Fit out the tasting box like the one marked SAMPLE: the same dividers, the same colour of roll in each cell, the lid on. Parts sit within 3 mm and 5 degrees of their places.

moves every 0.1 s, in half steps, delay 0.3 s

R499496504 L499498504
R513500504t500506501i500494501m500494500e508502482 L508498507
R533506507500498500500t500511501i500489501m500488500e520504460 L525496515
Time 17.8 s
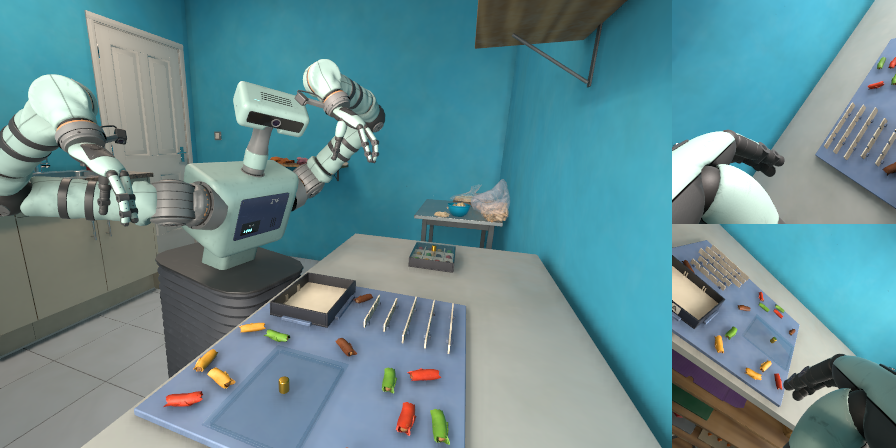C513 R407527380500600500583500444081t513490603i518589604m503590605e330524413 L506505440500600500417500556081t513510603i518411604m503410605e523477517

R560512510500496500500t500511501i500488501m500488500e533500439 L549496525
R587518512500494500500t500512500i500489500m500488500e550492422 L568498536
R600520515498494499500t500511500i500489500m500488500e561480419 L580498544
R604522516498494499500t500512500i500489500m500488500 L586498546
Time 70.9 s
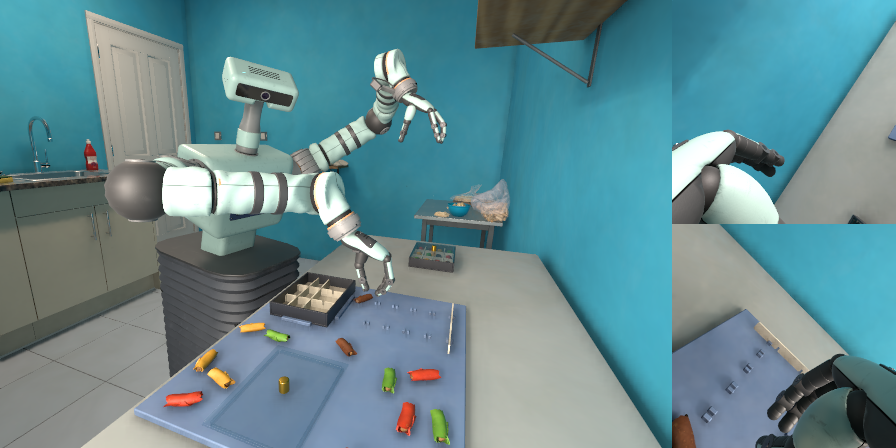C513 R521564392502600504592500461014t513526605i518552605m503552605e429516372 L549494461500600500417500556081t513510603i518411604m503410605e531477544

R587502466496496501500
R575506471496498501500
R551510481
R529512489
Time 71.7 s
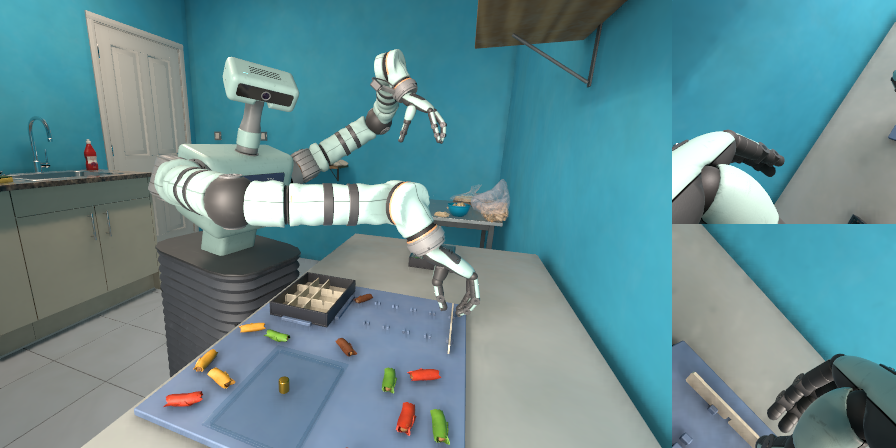C513 R550567380500600500593500464014t513526605i518552605m503552605e453522386 L549494461500600500417500556081t513510603i518411604m503410605e531477544

hold
R497514503
R495530503500502500500t500503500i500498500m500497500
R496530501t500505500i500496500m500495500
R497518501t500505500i500496500m500495500
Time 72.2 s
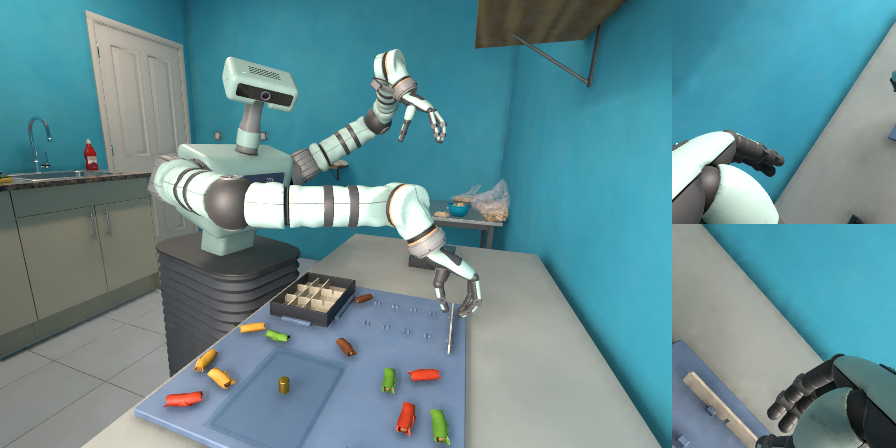C513 R550567380500600500593499464014t513526605i518552605m503552605e453523386 L549494461500600500417500556081t513510603i518411604m503410605e531477544

R497508501t500505500i500495500m500494500
Rt500505500i500495500m500494500
Rt500505500i500495500m500495500
Rt500501500i500495500m500499499
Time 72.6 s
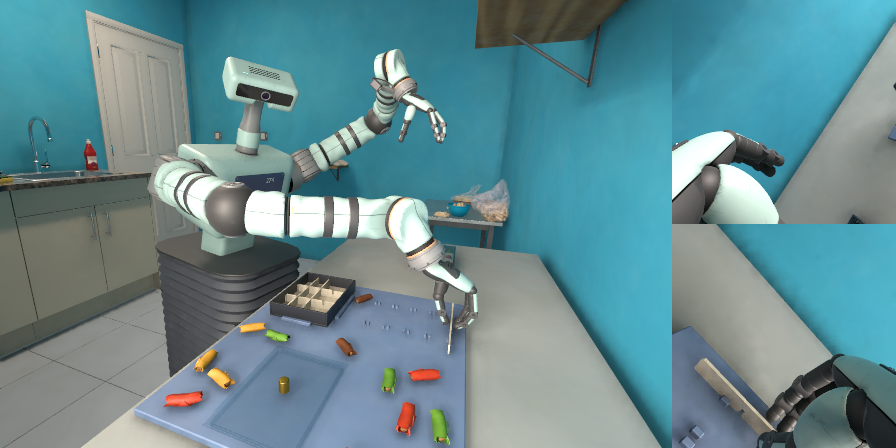C513 R550573381500600500593500464005t513531605i518549605m503548606e453525387 L549494461500600500417500556081t513510603i518411604m503410605e531477544

Rt500504498i500498499m500497498
R496494501t501507497i499498498
R495478503
R490460505t501507498i499497499m501496499e501476498
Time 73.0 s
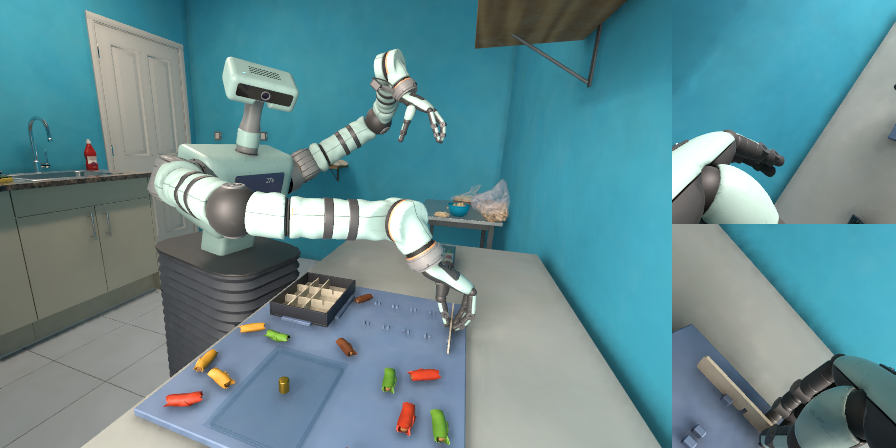C513 R550573380500600500593500464000t513532605i518545606m503545606e453525387 L549494461500600500417500556081t513510603i518411604m503410605e531477544

R463452515
R432452528i500495499
R408470534499500502500
R399488538
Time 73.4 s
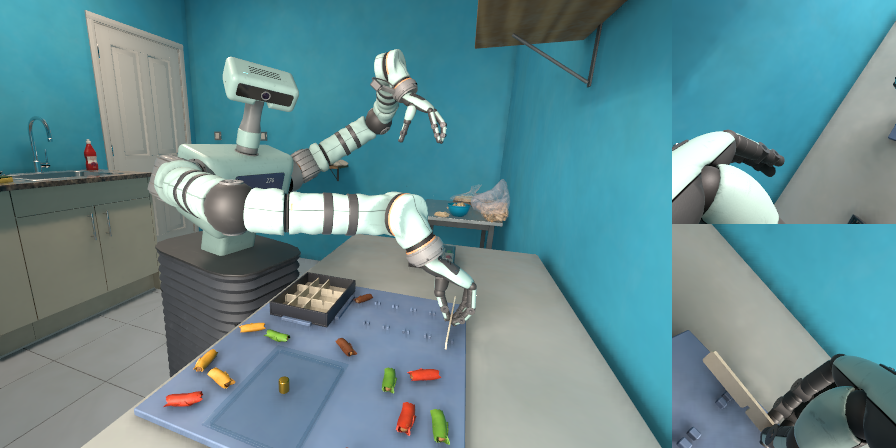C513 R548568381500600500593499464000t513534604i517546605m503544606e450520384 L549494461500600500417500556081t513510603i518411604m503410605e531477545

R396498539
R395498541
R395498543
R397498541
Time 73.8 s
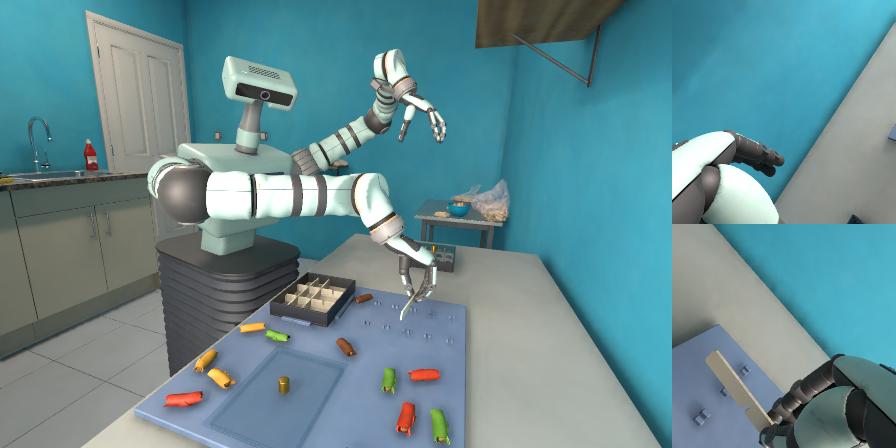C513 R529563388501600498593499464000t513533605i518545606m504544606e433516373 L549494461500600500417500556081t513510603i518411604m503410605e531477544

R405500538499500504500
R414502534
R437504525
R459504516
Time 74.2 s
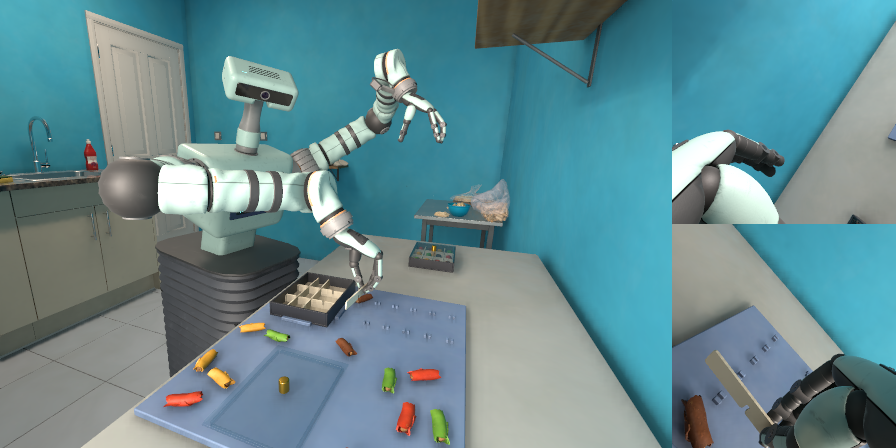C513 R507563397501600498593499464000t513533605i518545606m504544606e418513369 L549494461500600500417500556081t513510603i518411604m503410605e531477544

R480502510
hold
hold
hold
